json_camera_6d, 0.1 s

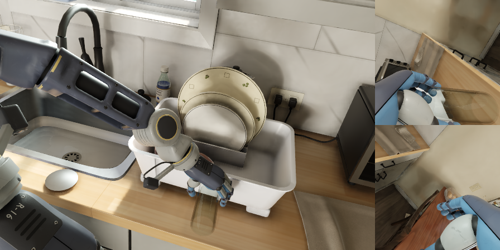R -112 154 276, -10 83 54, 96 23 -18, 81, tips 13 -10 103, 18 89 104, 3 90 105, -11 90 102. L 46 163 669, 4 69 72, -96 -18 23, 58, tips 12 -4 104, 17 -75 105, 3 -74 106, -11 -69 102. Camera 598, 10 -83 -54
{"right": {"position": [-0.112, 0.154, 0.276], "rotation": [0.278, -0.500, 0.820, 0.955, 0.233, -0.182], "gripper": 0.081, "thumb": [0.013, -0.010, 0.103], "index": [0.018, 0.089, 0.104], "middle": [0.003, 0.090, 0.105], "ring": [-0.011, 0.090, 0.102]}, "left": {"position": [0.046, 0.163, 0.669], "rotation": [-0.289, 0.703, -0.650, -0.956, -0.181, 0.229], "gripper": 0.058, "thumb": [0.012, -0.004, 0.104], "index": [0.017, -0.075, 0.105], "middle": [0.003, -0.074, 0.106], "ring": [-0.011, -0.069, 0.102]}}

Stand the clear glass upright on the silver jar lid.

{"right": {"position": [-0.112, 0.154, 0.276], "rotation": [0.278, -0.501, 0.820, 0.955, 0.232, -0.183], "gripper": 0.081, "thumb": [0.013, -0.010, 0.103], "index": [0.018, 0.089, 0.104], "middle": [0.003, 0.090, 0.105], "ring": [-0.011, 0.090, 0.102]}, "left": {"position": [0.046, 0.163, 0.669], "rotation": [-0.289, 0.703, -0.650, -0.956, -0.181, 0.230], "gripper": 0.062, "thumb": [0.013, -0.003, 0.104], "index": [0.017, -0.076, 0.105], "middle": [0.003, -0.075, 0.106], "ring": [-0.011, -0.075, 0.102]}}
